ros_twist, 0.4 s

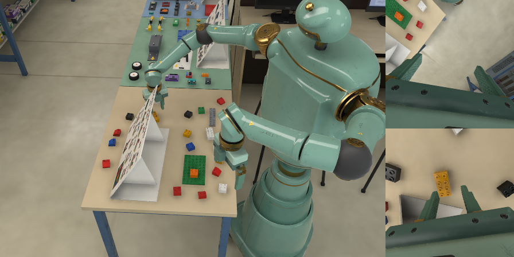R 414 -544 65, -2 0 -100, -100 2 2, 47. L 452 149 375, 1 0 -100, 0 100 0, 110. Base. Camera 851 700 1213, -32 -64 -70, -89 45 0

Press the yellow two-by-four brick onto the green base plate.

right_twist: {linear: {x: 0.019, y: -0.003, z: -0.038}, angular: {x: -0.01, y: 0.01, z: -0.10}}
right_gripper: {position: 0.047}
left_twist: {linear: {x: 0.000, y: 0.000, z: 0.000}, angular: {x: 0.00, y: 0.00, z: 0.00}}
left_gripper: {position: 0.110}
cmd_vel: {linear: {x: 0.000, y: 0.000}, angular: {z: 0.000}}
